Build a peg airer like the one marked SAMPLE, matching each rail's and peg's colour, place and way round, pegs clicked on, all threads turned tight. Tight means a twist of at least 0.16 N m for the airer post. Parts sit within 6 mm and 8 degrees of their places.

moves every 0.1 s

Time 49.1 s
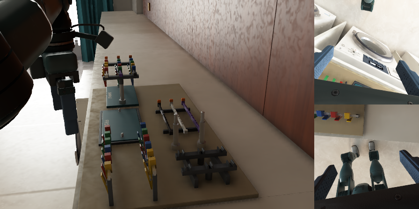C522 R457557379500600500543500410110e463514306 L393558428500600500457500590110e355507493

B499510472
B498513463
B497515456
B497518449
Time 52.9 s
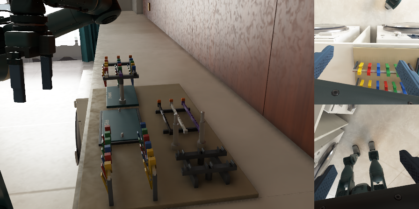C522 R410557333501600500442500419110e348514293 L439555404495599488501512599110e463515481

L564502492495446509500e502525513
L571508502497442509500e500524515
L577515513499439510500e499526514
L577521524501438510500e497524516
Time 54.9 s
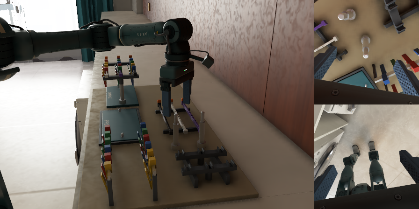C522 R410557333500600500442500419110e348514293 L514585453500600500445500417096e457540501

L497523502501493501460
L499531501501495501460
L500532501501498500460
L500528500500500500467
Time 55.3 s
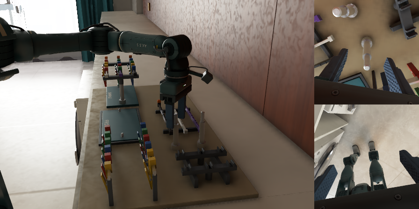C522 R410557333500600500442500419110e348514293 L513597454499600502451501413060e456542501

L499520500
L500513500
L500508500
hold
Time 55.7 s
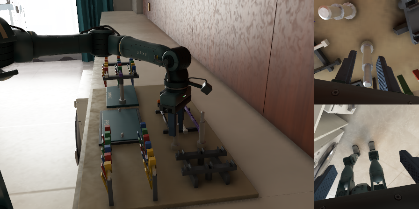C522 R410557333501600500442500419110e348514293 L513604454499600501451501413036e456544501

hold
L500499500500500500464
hold
hold
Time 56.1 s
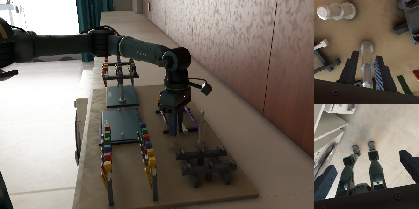C522 R410557333501600500442500419110e348514293 L513604454499600501451501413024e456544501

hold
hold
hold
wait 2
L499489501
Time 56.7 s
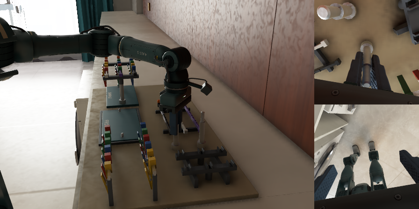C522 R410557333500600500442500419110e348514293 L513604454499600501451501413015e456544501

L498478503500498500500
L492473512500489500500
L484474521500478500500
L479480529500467500500
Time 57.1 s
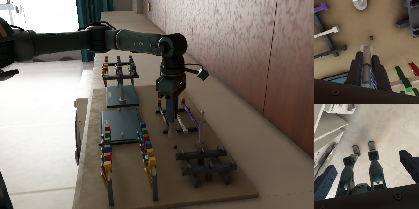C522 R410557333500600500442500419110e348514293 L510594458500600501466501406015e453541506

L477487532499460500500
L476492534499457501500
L476492534500456501500
L475492534500456501500
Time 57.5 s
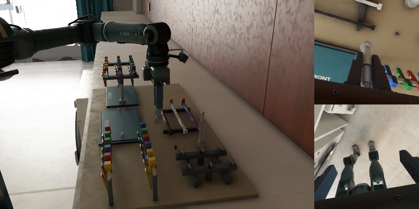C522 R410557333500600500442500419110e348514293 L499589473500600500527500404015e440537518

L475492534500456501500e467493523
L476492534499456501500e466495520
L476492534500456500500
L476492534500456500500
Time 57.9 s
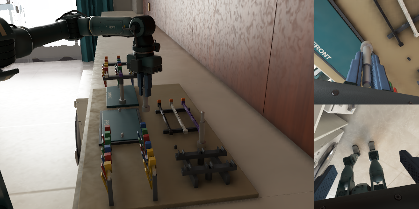C522 R410557333500600500442500419110e348514293 L489585488500600500581500441015e425534527

L476492534500456501500
L476492534500456501500e465495511
L475492534500457501500e465497509
L476492534500457501500e466497507
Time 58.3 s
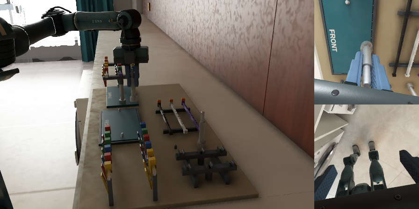C522 R410557333500600500442500419110e348514293 L480582500500600500600500495015e409531532

L476492534500456501500e467496505
L476493533500457501500
L477496531501460501500
L482507524501473500500
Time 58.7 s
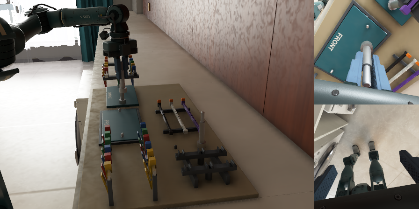C522 R410557333501600500442500419110e348514293 L468579517500600501579500562015e395529534

L488517516500487500500
L495518509500495500500e494504500
L499513504e497506501
L500507500e501502500
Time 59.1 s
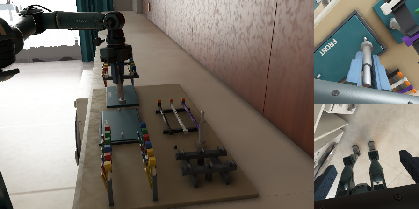C522 R410557333500600500442500419110e348514293 L464585521500600501570499571015e391530534

Le500500500
hold
hold
hold
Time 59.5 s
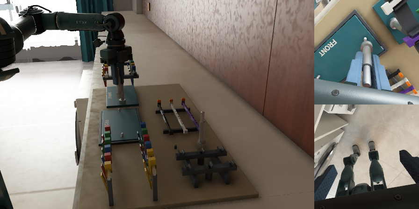C522 R410557333501600500442500419110e348514293 L464586521500600501570499571015e391530534

hold
L499510499
L499521499500500501500
L499524499
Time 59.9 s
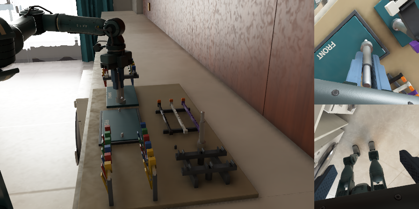C522 R410557333501600500442500419110e348514293 L464592521499600501571500571015e391530534

L499520499
L499515499
L500511500
L500509500
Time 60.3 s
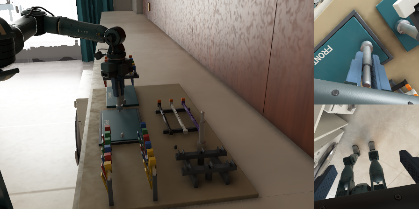C522 R410557333501600500442500419110e348514293 L464598521499600501571500571015e392530534

L500508500e501504500
Le501503500
L501503501
hold
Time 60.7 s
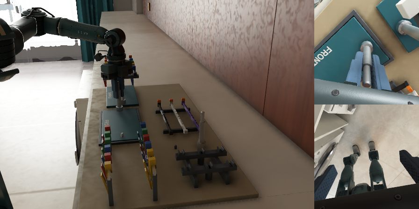C522 R410557333501600500442500419110e348514293 L464599520499600501571500571015e392531534

hold
L501503501500513500500
L501503501500527500500e501501500
L501503501500540500500
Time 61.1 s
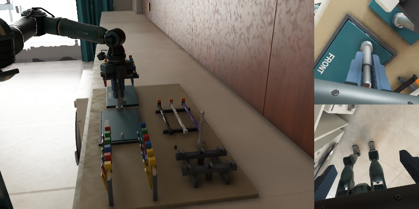C522 R410557333501600500442500419110e348514293 L464599520499600501587500550015e392531534

L501503501500548500500e498503501
L501503501500552500500
L501503501500552500500e501503500
L501503501500552500500
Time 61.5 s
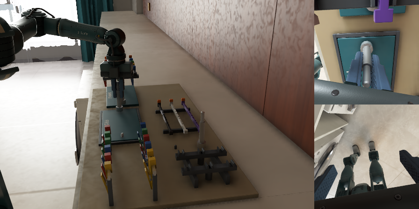C522 R410557333501600500442500419110e347514293 L464599520499600501597501477015e392532534

L501503501500553500500
L501503501500553500500e501501500
L501503501500552500500
L501502501500553500500e501502500
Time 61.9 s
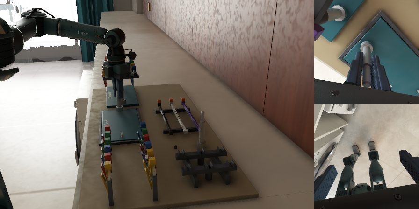C522 R410557333501600500442500419110e348514293 L464599520499600501553502415015e392532534

L501502501500553500500
L501502501500553500500e501502500
L501502501500552500500
L501502501500552500500e501502500
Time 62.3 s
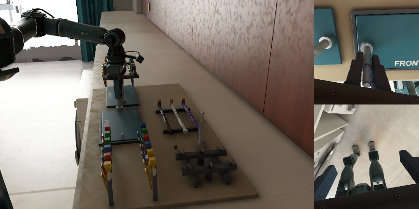C522 R410557333501600500442500419110e348514293 L464599520499600501479501402015e392532534

L501502501500553500500
L501502501500553500500e501502500
L501502500500553500500
L501502500500553500500e501501500
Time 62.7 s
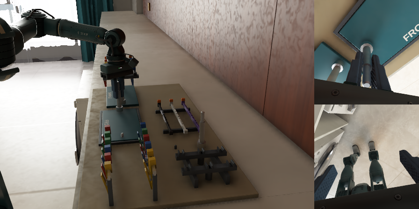C522 R410557333501600500442500419110e348514293 L464599521499600501416500445015e392532534

L501502500500553500500
L501502500500553500500e501501500
L501502500500553500500
L501502500500552500500e501502500
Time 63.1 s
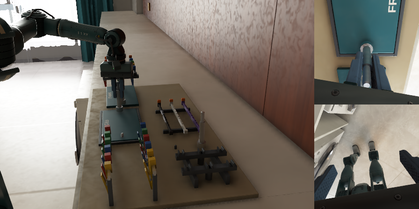C522 R410557333501600500442500419110e348514293 L464599521499600501401499510015e392532534

L501502500500553500500
L501502500500553500500e501501500
L501502500500552500500
L501502500500553500500e501502500
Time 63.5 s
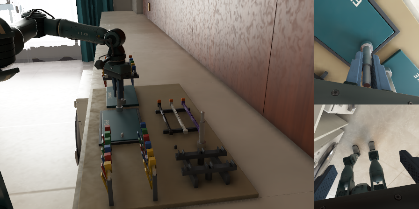C522 R410557333501600500442500419110e348514293 L464599520499600501443498582015e392532534

L501502500500552500500
L501502501500542500500
L501502501500531500500e501501500
L501502501500517500500
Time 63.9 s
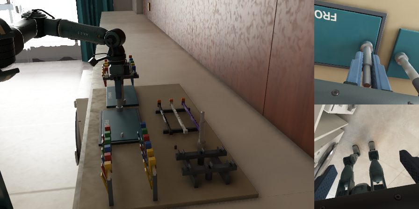C522 R410557333501600500442500419110e348514293 L464599520499600501492499600015e392533534

hold
hold
L501500500
hold
hold
hold
L500500500
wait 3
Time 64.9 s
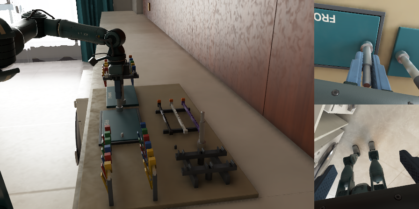C522 R410557333501600500442500419110e348514293 L464599520499600501497499600015e392533534

L500500500500500500510
L500501500
L500502500
L500502501
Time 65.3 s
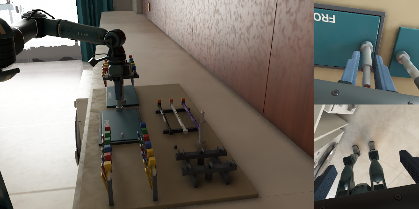C522 R410557333501600500442500419110e348514293 L464600520499600501497499600025e392533534

hold
L500500500500492500500
L500500500500480500500
L500500500500466500500e500501500
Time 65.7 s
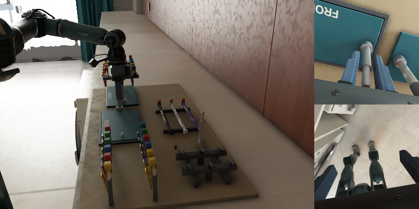C522 R410557333501600500442500419110e348514293 L464600521499600502477498597025e392532534

L500500500500455500500
L500500500500450500500e500501500
L500500500500448500500
L500500500500448500500e500499500
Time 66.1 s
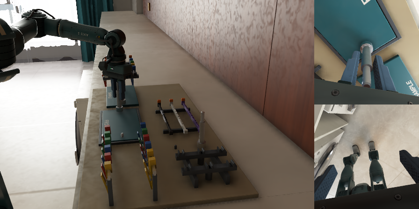C522 R410557333500600500442500419110e348515293 L464600521499600501417498556025e392532534

L500500500500448500500
L500500500500448500500e501502500
L500500500500448500500
L500500500500448500500
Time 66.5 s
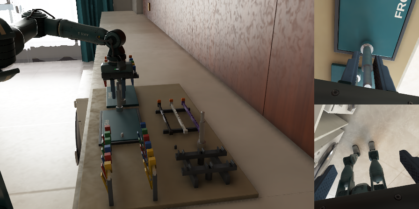C522 R410557333501600500442500419110e348514293 L464600521499600501402499482025e392532534

L500500500500448500500e500499500
L500500499500448500500
L500500500500448500500e500501500
L500500500500448500500
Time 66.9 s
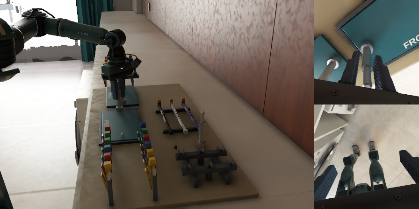C522 R410557333500600500442500419110e348514293 L464600521499600501443500418025e392532534

L500500500500448500500e500500500
L500500500500448500500
L500500500501447500500e500500500
L500500500501448500500
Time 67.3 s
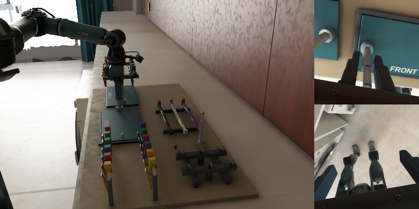C522 R410557333500600500442500419110e348514293 L464600521499600502517502401025e392531534

L501500500500448500500e501500500
L500500500500448500500
L500500500500448500500e500500500
L500500500500448500500
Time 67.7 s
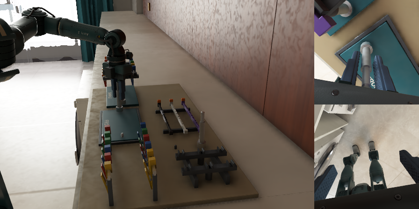C522 R410557333500600500442500419110e348514293 L464600521499600501581502442025e392531534

L500500500500448500500e500499500
L500500500500448500500
L500500500500448500500e500500500
L500500500500455500500
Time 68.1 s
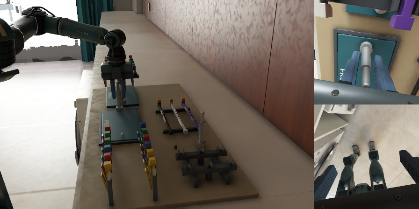C522 R410557333500600500442500419110e348514293 L464600521499600501599501514025e392530534

L500500500500465500500
L500500500500478500500
Le501502500
hold
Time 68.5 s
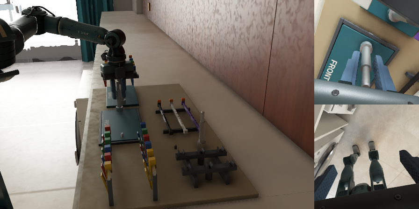C522 R410557333501600500442500419110e348515293 L464600521499600501592500540025e392530534

L500500500500500500475
hold
hold
hold
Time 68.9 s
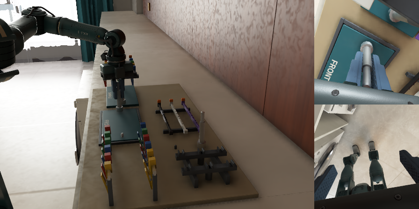C522 R410557333501600500442500419110e348515293 L464600520499600501592501540015e392530534

hold
L501501501500508500500
L501501501500521500500
L501501501500535500500e500501500
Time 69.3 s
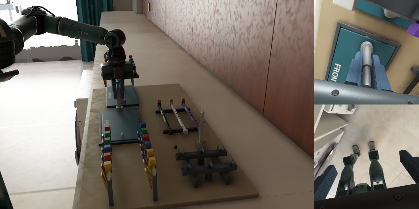C522 R410557333501600500442500419110e348515293 L464600520499600501598501520015e392530534

L501501501500545500500
L501501501500550500500e498505501
L501501501500553500500
L501500501500553500500
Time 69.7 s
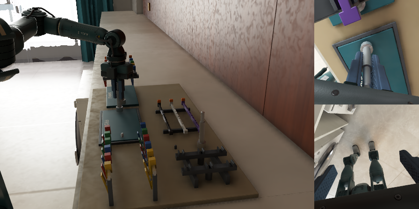C522 R410557333501600500442500419110e348514293 L464600520499600501586502448015e392531534

L501500501500553500500e500501500
L501500501500553500500
L501500501500553500500e501502500
L501500501500553500500
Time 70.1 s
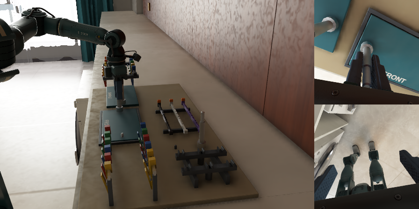C522 R410557333501600500442500419110e348515293 L464600520499600501525502403015e392531534

L501500501500553500500e501502500
L501500501500553500500
L501500501500552500500e501502500
L501500500500553500500
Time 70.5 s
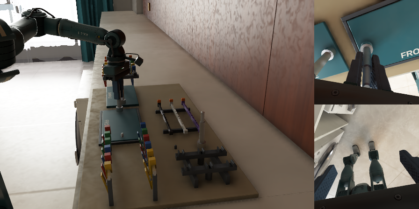C522 R410557333501600500442500419110e348515293 L464600520499600501450501413015e392531534

L501500500500553500500e501501500
L501500500500553500500
L501500501500552500500e498503501
L501500501500552500500
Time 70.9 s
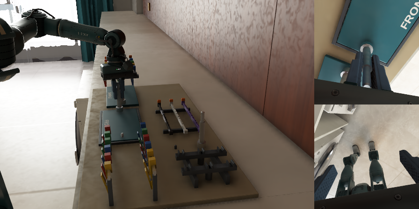C522 R410556333501600500442500419110e348514293 L464600520499600501404499473015e392532534

L501500500500552500500e501501500
L501500500500553500500
L501500500500553500500e500501500
L501500501500553500500
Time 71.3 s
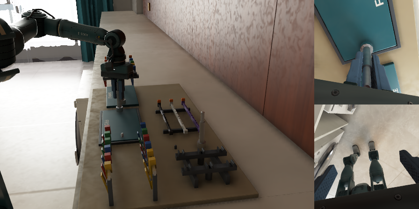C522 R410557333501600500442500419110e348514293 L464600520499600501413498549015e392532534

L501500501500552500500e501501500
L501500500500552500500
L501500500500552500500e500501500
L501500500500546500500
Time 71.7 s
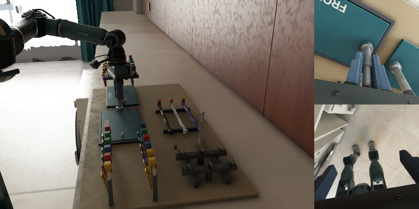C522 R410557333501600500442500419110e348515293 L464600520499600501471498596015e392532534

L500500501500535500500
L500500501500522500500e500501500
L501500501500509500500
hold
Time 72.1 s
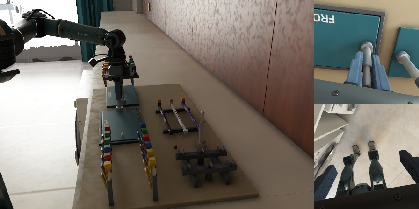C522 R410557333501600500442500419110e348515293 L464600520499600501498499600015e392533534

hold
L500500500500500500500
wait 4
L500500500500500500510
L500500501500499500500
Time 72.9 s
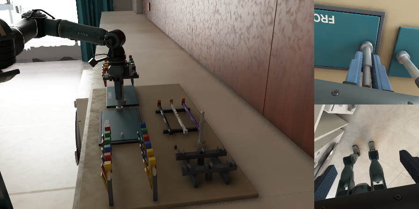C522 R410557333500600500442500419110e348515293 L464600520499600501498499600021e392533534

hold
L500500500
L500500500500494500500
L500500500500482500500
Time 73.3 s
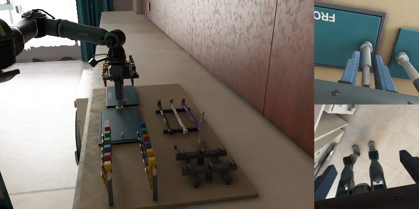C522 R410557333500600500442500419110e348515293 L464600521499600501490498600025e392532534

L500500500500469500500e500500500
L500500500500458500500
L500500500500451500500e500499500
L500500500500448500500
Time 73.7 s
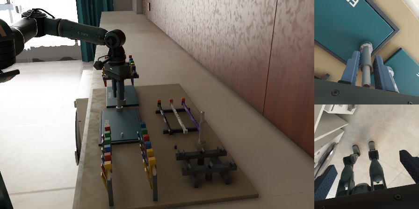C522 R410557333501600500442500419110e348515293 L464600521499600501433498574025e392532534

L500500500500448500500e500501500
L500500500500447500500
L501500500500448500500e501499500
L500500500500448500500e501501500
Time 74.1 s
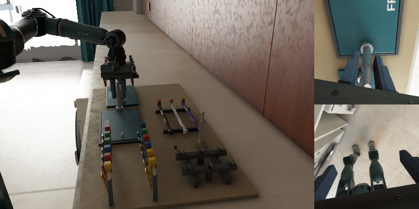C522 R410557333501600500442500419110e348515293 L464600521499600501400499505025e392531534

L500500500500448500500
L500500500500448500500e500499500
L500500500500448500500
L500500500500447500500e500499500
